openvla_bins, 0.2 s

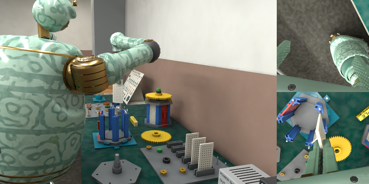R -104 -57 1173, -1 98 19, 26 -19 95, 4. L -518 -103 1285, -2 98 20, 83 13 -54, 110. Base. Camera 487, 1 -98 -20

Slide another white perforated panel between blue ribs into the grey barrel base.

127 131 130 128 128 128 0 128 128 128 128 128 128 255 128 128 128
